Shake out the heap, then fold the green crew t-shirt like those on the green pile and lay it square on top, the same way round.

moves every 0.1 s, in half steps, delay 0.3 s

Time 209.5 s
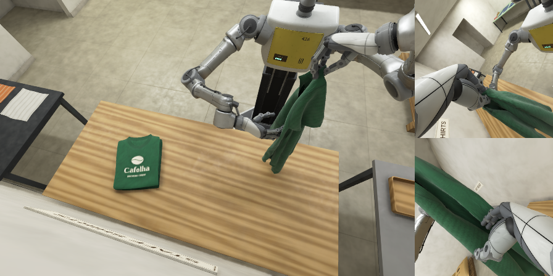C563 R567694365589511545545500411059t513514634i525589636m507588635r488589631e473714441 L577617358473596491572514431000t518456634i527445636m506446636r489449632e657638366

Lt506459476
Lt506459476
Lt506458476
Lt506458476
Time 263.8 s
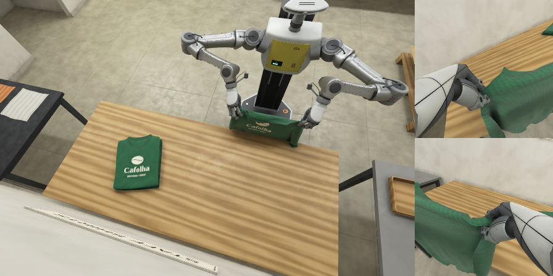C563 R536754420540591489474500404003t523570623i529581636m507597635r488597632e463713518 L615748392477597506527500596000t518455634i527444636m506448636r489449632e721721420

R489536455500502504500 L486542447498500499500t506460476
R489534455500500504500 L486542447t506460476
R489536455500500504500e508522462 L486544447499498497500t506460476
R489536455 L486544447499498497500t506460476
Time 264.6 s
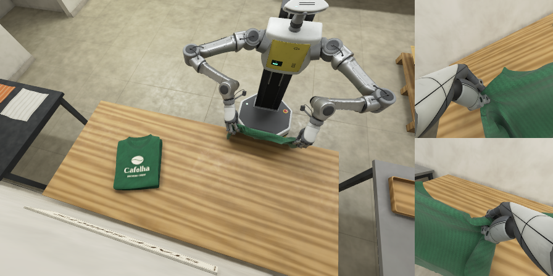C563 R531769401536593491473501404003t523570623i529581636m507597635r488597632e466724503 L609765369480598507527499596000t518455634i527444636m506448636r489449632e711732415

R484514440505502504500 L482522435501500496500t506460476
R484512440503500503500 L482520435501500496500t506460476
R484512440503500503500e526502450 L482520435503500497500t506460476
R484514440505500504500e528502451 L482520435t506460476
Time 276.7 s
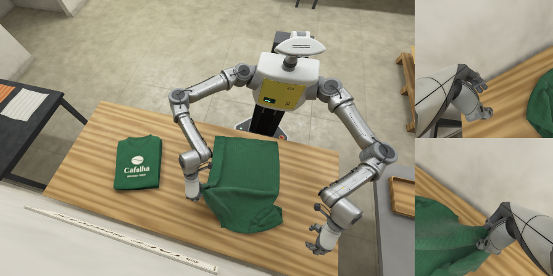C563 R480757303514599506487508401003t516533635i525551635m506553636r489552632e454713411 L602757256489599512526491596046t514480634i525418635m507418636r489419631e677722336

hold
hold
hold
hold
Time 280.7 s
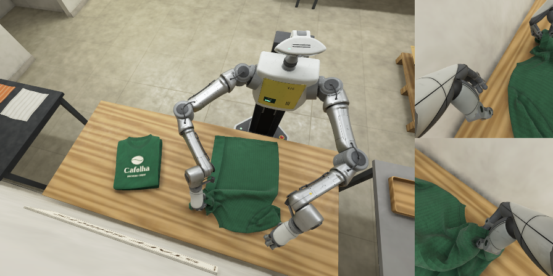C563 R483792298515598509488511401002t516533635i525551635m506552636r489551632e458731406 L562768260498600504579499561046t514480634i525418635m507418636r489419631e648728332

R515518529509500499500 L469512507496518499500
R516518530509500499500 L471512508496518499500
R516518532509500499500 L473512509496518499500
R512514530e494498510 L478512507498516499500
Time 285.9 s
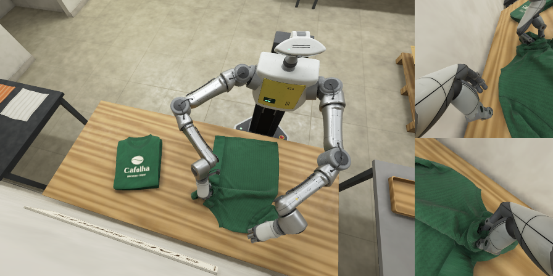C563 R489800314517597519488521403002t516533635i525551635m506551635r489551632e454731412 L549775263500600500594500534046t514480634i525418635m507418636r489419631e633729333

R502502501496500500500t497483499i501528500m500530500r500532501 L470556512500518500500
R502500501493500502500t498485499i499522498m500525499r500523498 L470554510500518500500
R500502500493500502500t499493500i496518497m499520499r500516497 L472552513498518499500
R500504500496500500500m499515499r500512497 L482534513498512499500e416494534
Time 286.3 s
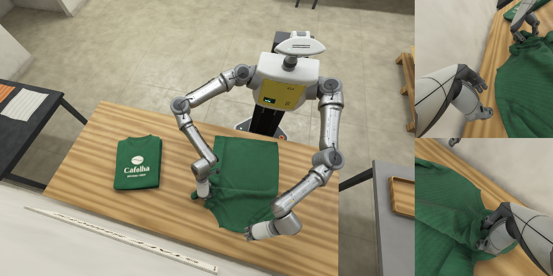C563 R489799314516597517488519403026t514526634i527569637m507567636r489569633e453731413 L544783264500600500597499524046t514480634i525418635m507418636r489419631e622732336

R500502500496500500500i499502500m499512500r500510499 L495514509e459496518
Rt500501500i501497501 L505502504
Ri501495501m500504502r500502500
Rr500499501
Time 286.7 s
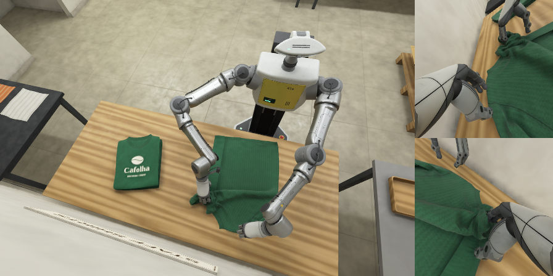C563 R489799314516598513488515402058t513515634i523590634m506589633r489590629e452732415 L539792266500600500599500514046t514480634i525418635m507418636r489419631e607732342

Rm501501502r500497501
Rm501500502r500496501
Rm501499502r500496501
Rr500496501
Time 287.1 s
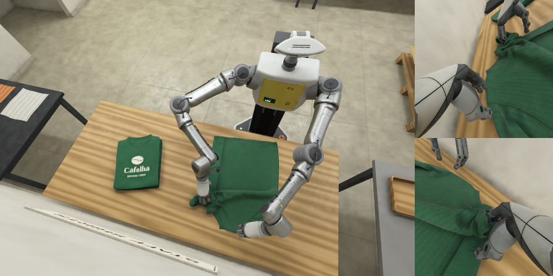C563 R489799314515598512488513402056t513516634i524586635m506591634r489592630e452732415 L539792266500600500599500514046t514480634i525418635m507418636r489419631e608732342

Rm500499501
Rm500499501r500498500
Rm500499501
Rm500498501r500499500
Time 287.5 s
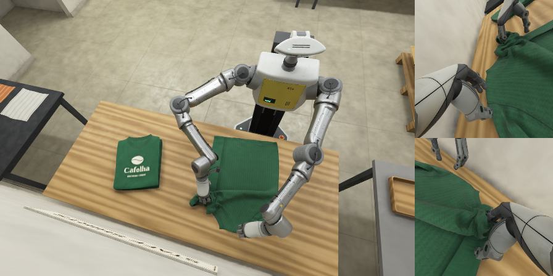C563 R489799313515598511488513402055t513516634i524586635m507589636r489587631e452732415 L539792266500600500599500514046t514480634i525418635m507418636r489419631e608732342

R502498501 L501502503500494500500e523514492
R503484499500500500500m499498500 L500508504500484500500e559536480
R503472497498500499500 L502514505500476500500
R504466495496500500500r500501500 L502514507499474502500
R501464496m500500499 L499514508499474502500
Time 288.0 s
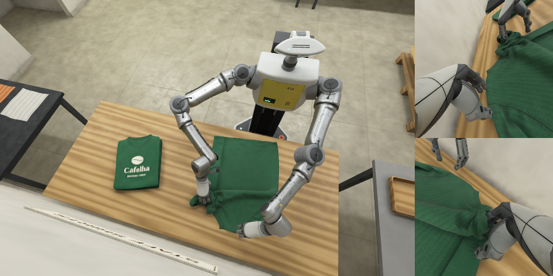C563 R489798313515598511488513402054t513516634i524585635m507586636r489586631e452731415 L539792266501600500598499519046t514480634i525418635m507418636r489419631e613735340

R501464496497500501500 L497514507499474502500
R502464494497500501500 L498514506499474502500
R501466496496500499500 L499512504499474502500
R500462496496500500500 L498514506500478500500
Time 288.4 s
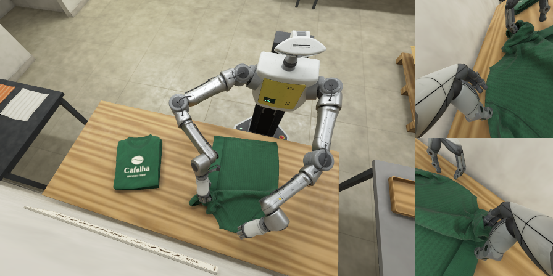C563 R489790312515598509488511401053t513516634i524585635m506586635r489586631e452728415 L538795267501600500593500537046t514480634i525418635m507418636r489419631e623742337

R496456494494500504500 L496514505498484499500
R495452492493500506500 L497516503498490499500
R494452493493500506500 L497516503496492499500
R494452493492500505500 L499514504496492499500
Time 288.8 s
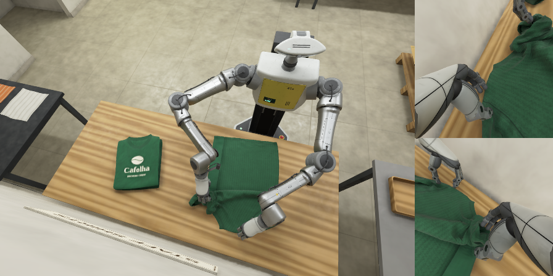C563 R489782311514599506488508401053t513516634i524585635m506586635r489586631e451725416 L538798267501600499586500551046t514480634i525418635m507418636r489419631e626745337

R492452493492500505500 L498514506496492499500
R494462493494500504500 L499510504498494499500
R499480497 L499506502
hold
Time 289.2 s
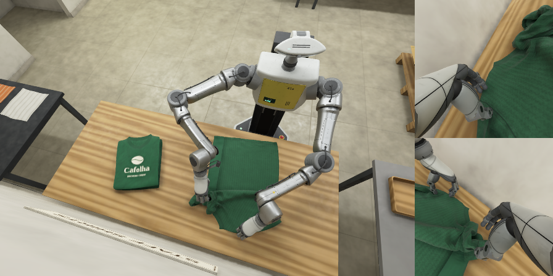C563 R487773309510599500487502401053t513516634i524585635m506586635r489586631e451721417 L537801267502600497583500556046t514480634i525418635m507418636r489419631e626747338

hold
hold
L502506501
L502512501
L502514501502500501500
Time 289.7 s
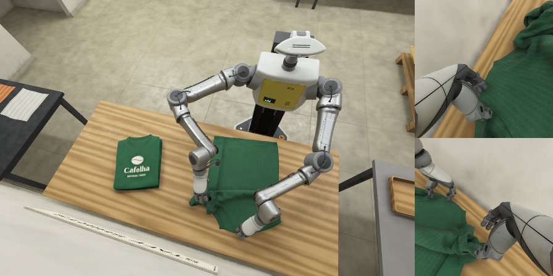C563 R486770308509600499488501401053t513516634i524585635m506586635r489586631e451720417 L537801268502600497582500557046t514480634i525418635m507418636r489419631e625748338

R502500501 L502512501
L502508501
hold
hold
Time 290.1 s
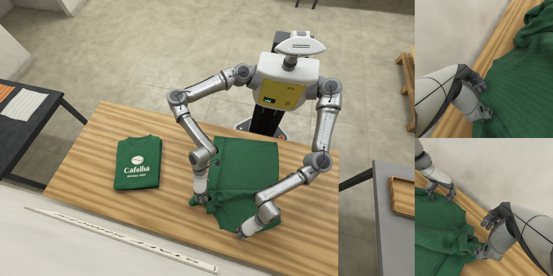C563 R486770308509600499488501401053t513516634i524585635m506586635r489586631e451720417 L537803267501600498582500557045t514480634i525419635m507418636r489419631e624749339

Lt500498500i500501500m500502500r500502500
Lt501495500i500504500m500505500r500505500
Lm500505500
Lt501495500i500504500m500505500r500505500
Lt501496500i500504500m500505500r500505500
Lt501496500i500504500m500505500r500505500
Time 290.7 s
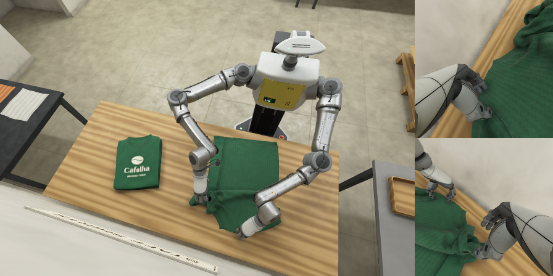C563 R486770308509600499488501401053t513516634i524585635m506586635r489586631e451720417 L537803267501600498582500557039t514477634i525421635m507423635r489423631e624749339

Lt501495500i500504500m500505500r500505500
Lt501495500i500504500m500505500r499505500
Lt501495500i500504500m500505500r499505500
Lt501495500i500504500m500505500r500505500
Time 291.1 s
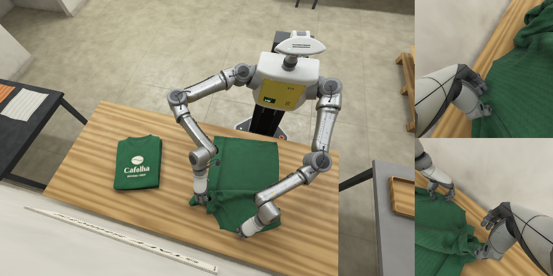C563 R486770308509600499488501401053t513516634i524585635m506586635r489586631e451720417 L537803267501600498582500557031t515473634i525425635m507428635r489429631e624749339

Lt501495500i500504500m500506500r500505500
Lt501495500i500504500m500506500r500506500
Lt501495500i500504501m500506500r500506500
Lt501494500i500504501m500506500r500506500
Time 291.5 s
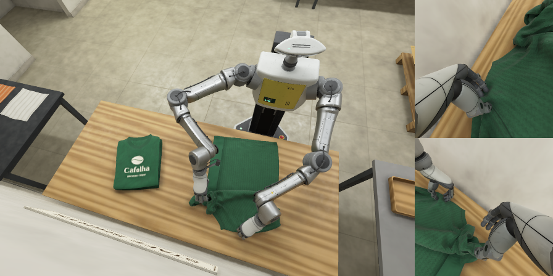C563 R486770308509600499488501401053t513516634i524585635m506586635r489586631e451720417 L537803267501600498582500557020t515468635i525429635m507434636r489435632e624749339

Lt501494500i500505500m500506500r500506500
Lt501494500i500507500m500506500r500506500
Lt501494499i500506499m500507499r500506500
Lt501493500i500506500m500507499
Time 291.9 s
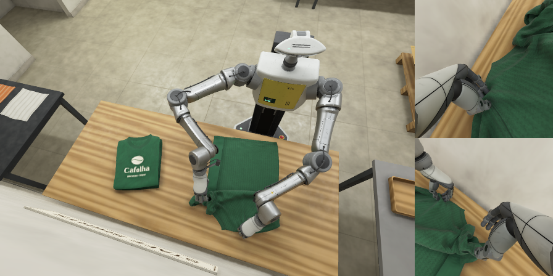C563 R486770308509600499488501401053t513516634i524585635m506586635r489586631e451720417 L536803267501600498582500557009t516463635i525434636m507441636r488442632e624749339

Lt501493500i500506500
Lt500498499i500506500m500502499
Li500508498
Lt502486496i499507497m499506497
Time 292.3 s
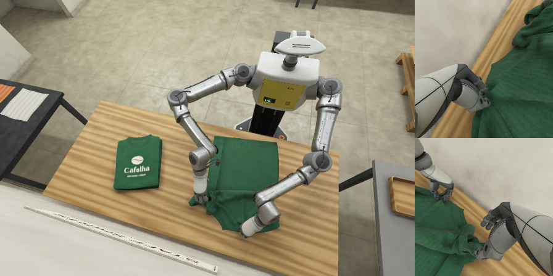C563 R486770308509600499488501401053t513516634i524585635m506586635r489586631e451720417 L537803267501600498582500557001t517460636i525440636m507445637r488448632e624748339

Lt504469489i496514494m499511495
Lt506455478i494520489m498515492
Lt507452473i494524487m498517490
Lt507452474
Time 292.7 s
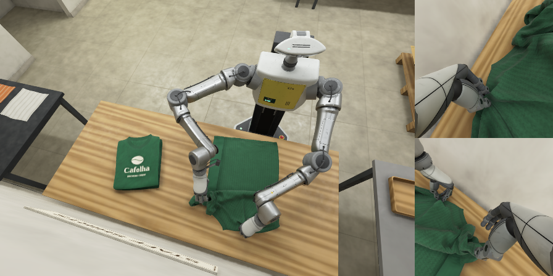C563 R486770308509600499488501401053t513516634i524585635m506586635r489586631e451720417 L537803267501600498582500557000t517460636i525444636m507445637r488448632e624748339

Lt507453473
Lt507453474
Lt507453473
Lt507453474
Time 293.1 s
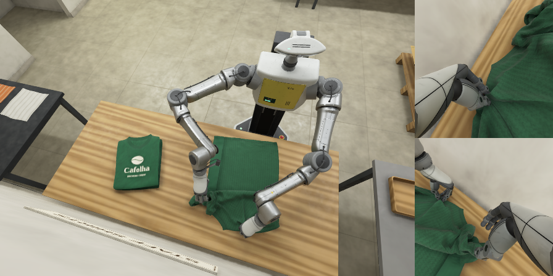C563 R486770308509600499488501401053t513516634i524585635m506586635r489586631e451720417 L537803267501600498582500557000t517458635i526443636m506444637r488448632e624749339

Lt507453474
Lt507453474
Lt507453473
Lt507453473
Lt507453473
Lt507453473
Lt507453473
Lt507453473
Lt507453474
Lt507453474
Lt507453473
L503508503t507453473
L504500501502498501500t507453473
L506490500t507453473
L509482499502498501500t507453473
L509476499502496501500t507453473
L509474499t507453473
L509478499501496503500t507453473
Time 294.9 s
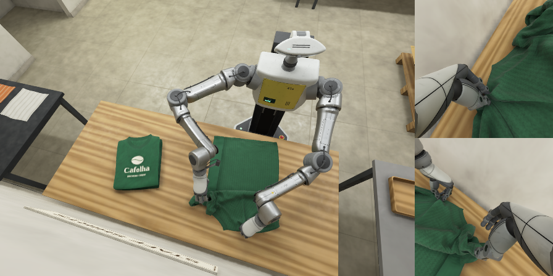C563 R486770308509600500488501401053t513516634i524585635m506586635r489586631e451720417 L537801267501600499581500558000t517458635i526443636m506444637r488448632e625748338

L519486495501494503500t507453473e518490492
L531494491500490500500t507453473
L538496489500488500500t507453473
L540498492500488500500t507453473
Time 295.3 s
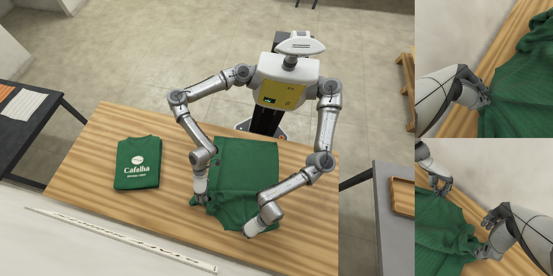C563 R486770308509600499488501401053t513516634i524585635m506586635r489586631e451720417 L539797266500600500579500561000t517458635i526443636m506444637r488448632e628746337

L540498490500488500500t507453473
L538500489500486500500t507453474
L538500489500486500500t507453474
L538500489500488500500t507453473
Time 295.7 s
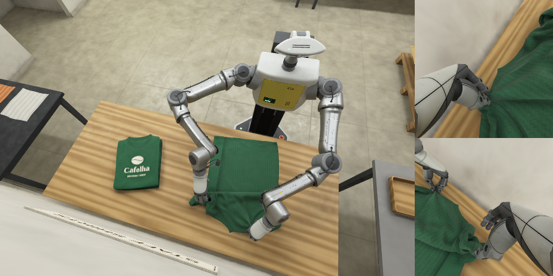C563 R486770308509600499488501401053t513516634i524585635m506586635r489586631e451720417 L547796264500600500574500567000t517458635i526443636m506444637r488448632e635747336

L540500490500488500500t507454473
L538500489500488500500t507454473
L538498489500488500500t507454474
L538498489500488500500t507454474
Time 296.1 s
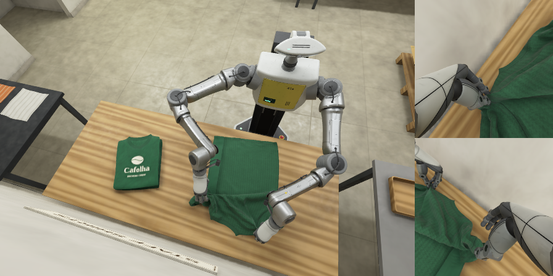C563 R486770308509600499488501401053t513516634i524585635m506586635r489586631e451720417 L555796261500600500567500574000t517458635i526443636m506444637r488448632e641748335

L540498490500488500500t507454474
L538500489500488500500t507454474
L538500489500488500500t507454474
L538498489501488498500t507454474
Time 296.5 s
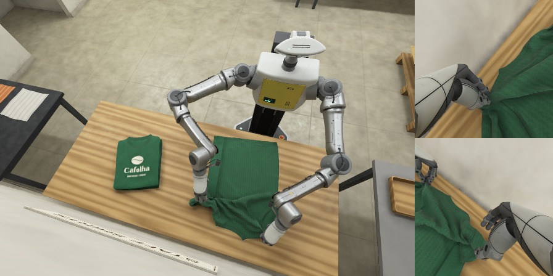C563 R486770308509600499488501401053t513516634i524585635m506586635r489586631e451720417 L563796258500600500560500580000t517458635i526443636m506444637r488448632e646749335

L538498491500486500500t507454474e520494497
L535498492500488500500t507454474
L524500494t507454474
L509500499500498500500t507454474
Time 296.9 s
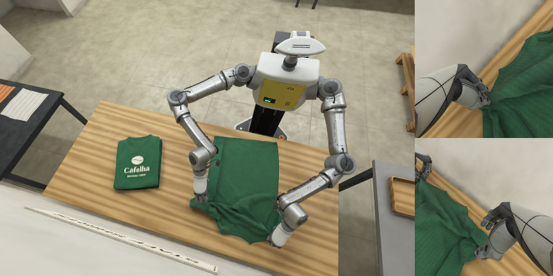C563 R486770308509600499488501401053t513516634i524585635m506586635r489586631e451720417 L570796256500600500553500585000t517458635i526443636m506444637r488448632e651749335

Lt507454474
Lt507454474
Lt507454474
L502500501t507454474
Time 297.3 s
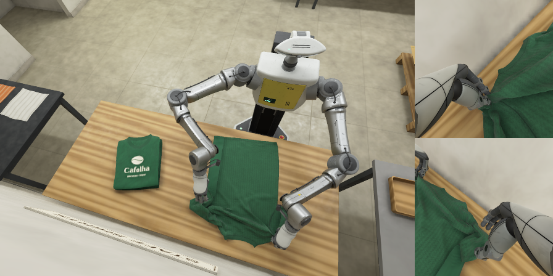C563 R486770308509600499488501401053t513516634i524585635m506586635r489586631e451720417 L573796255500600500550500586000t517458635i526443636m506444637r488448632e653748335

R501502498499498502500t500502500i500499500m500498500r500498500 Lt507454474
R503514480499488504500t501505500i500495500m500495500r500495500 Lt507454474
R506528462499476504500 Lt507454474
R509536450499470504500t501504500i500495500m500495500r500495500 Lt507454474
R507534449498470506500t501504500i500496500m500495500r500495500 Lt507454474
R509534450498470506500t500501500i501500500m501500500 Lt507454474
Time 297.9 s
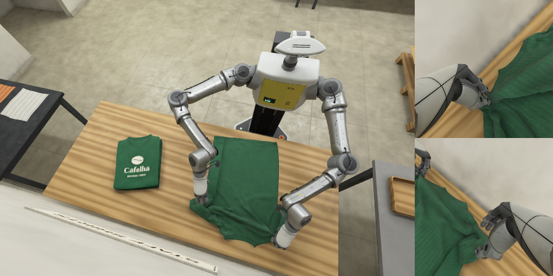C563 R487773304508600500496500400045t514520634i524582635m506582635r489582631e453722413 L573795255500600500550500586000t517458635i526443636m506444637r488448632e653748335

R509534450498468506500t501509498i500495499m500498499e536516450 Lt507454474
R509536450498468506500t500501500i500499500m500499500e540512445 Lt507454474
R507534449497470507500t500503500i500498500 Lt507454474
R507534449498470506500t500510498i500495499m500496499 Lt507454474
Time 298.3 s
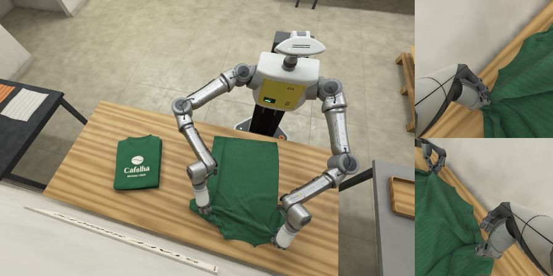C563 R488780293504600501518500402038t514524634i525579635m507579635r489578631e459726403 L573795255500600500550500586000t517458635i526443636m506444637r488448632e653748335

R507532453498472506500t500501500i500499500m501500500 Lt507454474
R504536472499480504500t499496501i500501501m500501501 Lt507454474
R502538490i500503501m500502501 Lt507454474
R500536500 Lt507454474
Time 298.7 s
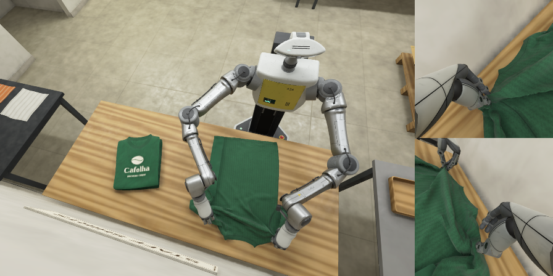C563 R489787282501600501539500408027t516532633i525574634m506575634r489578631e469730392 L573795255500600500550500586000t517458635i526443636m506444637r488448632e653749335

R501536503497502501500t500499500 Lt507454474
R503538503 Lt507454474
R501538503 Lt507454474
R499538502 Lt507454474
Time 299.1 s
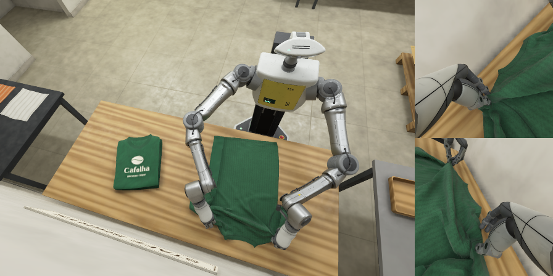C563 R489795281500600500542500409036t514524634i525577635m506577635r489578631e472734390 L573795255500600500550500586000t517458635i526443636m506444637r488448632e653749335

R501534503 Lt507454474
R501522503 Lt507454474
Lt507454474
Lt507454474
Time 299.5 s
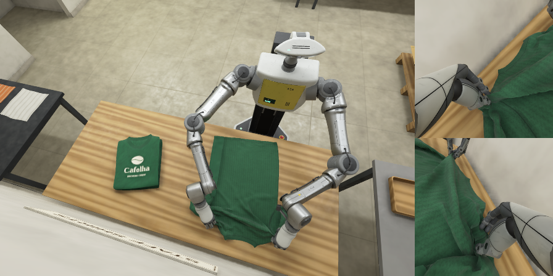C563 R489802281500600500542500409036t514524634i525577635m506577635r489578631e473739390 L573796255500600500550500586000t517458635i526443636m506444637r488448632e653749335

Lt507454474
Rt500502500i500499500m500498500r500498500 Lt507454474
Rt501505500i500495500m500495500r500495500 Lt507454474
Rm500495500 Lt507454474
Ri500495500m500495500r500495500 Lt507454474
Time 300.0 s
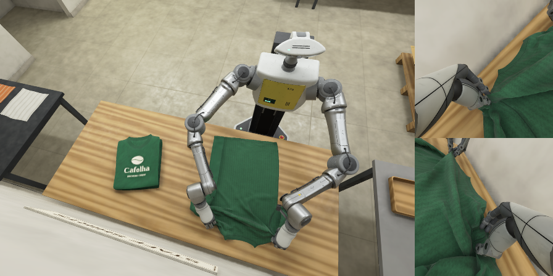C563 R489803281499600500542500409036t514524634i525577635m506577635r489577631e473739389 L573795255500600500550500586000t517458635i526443636m506444637r488448632e653749335

Rt501505500i500495500m500495500r500495500 Lt507454474
Rt501505500i500495500m500495500r500495500 Lt507454474
Rt501506500i500494500m500495500r500495500 Lt507454474
Rt501506500i500494500m500495500r500495500 Lt507454474
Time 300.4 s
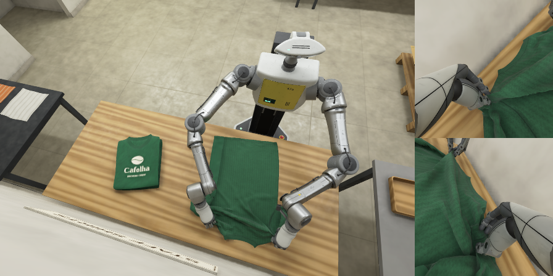C563 R489803281499600500542500409028t515526634i525571636m506570635r489571631e473739389 L573795255500600500550500586000t517458635i526443636m506444637r488448632e653749335

Rt501507500i500494500m500495500r500495500 Lt507454474
Rt500502500i500493500m500494500r500495500 Lt507454474
Rt500501499i500493499m500494499r500495500 Lt507454474
Ri500492499m500494499r500495500 Lt507454474
